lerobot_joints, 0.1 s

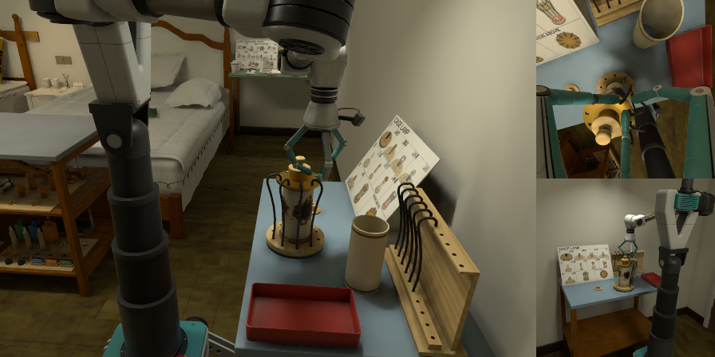R joints 88 27 -109 119 78 -74 -125, 452 -5 207, 0 0 -100, -77 -63 0, 22, tips 0 -18 168, 15 9 168, -15 9 167. Torso joints 497. Base. Camera 338 -847 601, 0 91 -42, 100 2 2
{"j1.pos": 88.2, "j2.pos": 26.9, "j3.pos": -109.0, "j4.pos": 119.5, "j5.pos": 78.2, "j6.pos": -73.8, "j7.pos": -124.7, "grip.pos": 13, "thumb_x.pos": 0.0, "thumb_y.pos": -17.7, "thumb_z.pos": 167.6, "index_x.pos": 15.2, "index_y.pos": 8.5, "index_z.pos": 168.0, "middle_x.pos": -15.4, "middle_y.pos": 8.7, "middle_z.pos": 167.2, "t1.pos": 496.7, "forward.pos": 0.0, "left.pos": 0.0, "turn_left.pos": 0.0}

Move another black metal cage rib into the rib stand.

{"j1.pos": 87.3, "j2.pos": 26.8, "j3.pos": -109.5, "j4.pos": 118.7, "j5.pos": 77.2, "j6.pos": -73.2, "j7.pos": -125.3, "grip.pos": 13, "thumb_x.pos": 0.0, "thumb_y.pos": -17.6, "thumb_z.pos": 167.8, "index_x.pos": 15.3, "index_y.pos": 8.5, "index_z.pos": 167.7, "middle_x.pos": -15.3, "middle_y.pos": 8.6, "middle_z.pos": 167.4, "t1.pos": 496.7, "forward.pos": 0.0, "left.pos": 0.0, "turn_left.pos": 0.0}
